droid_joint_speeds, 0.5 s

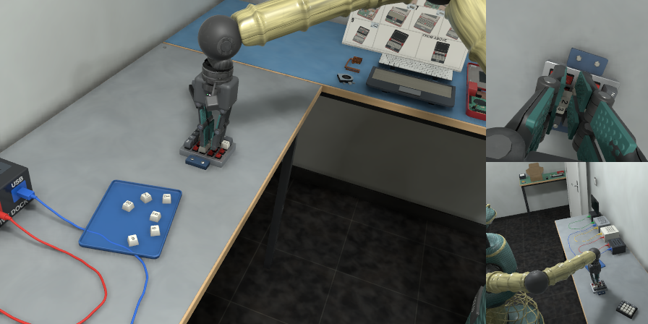R joints 122 36 53 97 -65 -72 -50, 783 -182 66, 0 1 -100, 99 14 0, 14. Torso joints 485. Camera 339 600 670, 34 -73 -60, -87 -48 10

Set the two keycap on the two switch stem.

[0.00, 0.00, -0.01, 0.00, 0.00, 0.00, 0.00, 0.91, 0.000]
